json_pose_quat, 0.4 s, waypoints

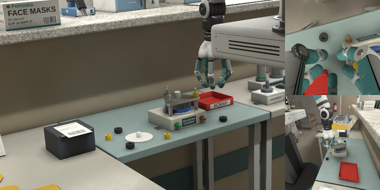R 479 -83 137, 1 0 -100, 94 34 1, 35, tips 0 -26 146, 24 -8 146, 15 20 146, -15 21 146, -24 -8 146. Base. Camera -677 972 532, 81 -53 -26, -56 -82 -6
{"arm": {"position": [0.479, -0.083, 0.137], "rotation": [0.002, 0.576, 0.817, 0.001], "gripper": 0.035, "thumb": [0.000, -0.026, 0.146], "index": [0.024, -0.008, 0.146], "middle": [0.015, 0.020, 0.146], "ring": [-0.015, 0.021, 0.146], "little": [-0.024, -0.008, 0.146]}, "base": [0.000, 0.000, 0.000]}

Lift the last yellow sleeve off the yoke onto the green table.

{"arm": {"position": [0.519, -0.038, 0.145], "rotation": [-0.003, 0.745, 0.667, 0.002], "thumb": [0.000, -0.025, 0.146], "middle": [0.015, 0.021, 0.146]}}
